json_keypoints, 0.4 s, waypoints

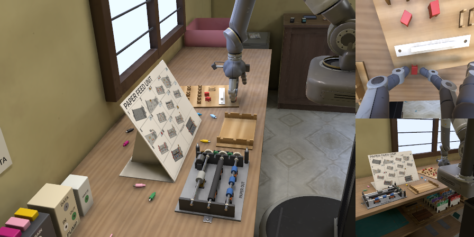R 475 -149 37, 1 -4 -100, 7 -100 4, 25, tips 0 -25 176, 30 125 157, 0 23 178, -30 125 157. Base. Camera 146 1275 686, 35 -81 -46, -93 -37 -6
{"arm": {"points": [474.0, -144.8, 157.1, 473.4, -127.0, 36.3, 476.7, -171.6, 38.0], "thumb": [0.0, -25.3, 176.0], "index": [30.3, 124.5, 157.0], "middle": [0.0, 22.7, 178.5], "ring": [-30.3, 124.6, 156.5]}, "base": [0.0, 0.0, 0.000]}

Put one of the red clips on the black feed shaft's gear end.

{"arm": {"points": [473.9, -144.8, 155.1, 473.6, -129.9, 34.4, 476.5, -168.7, 35.9], "thumb": [0.0, -20.3, 176.0], "index": [30.3, 124.4, 157.1], "middle": [0.0, 16.7, 178.5], "ring": [-30.3, 124.3, 156.6]}, "base": [-0.1, 0.0, 0.000]}
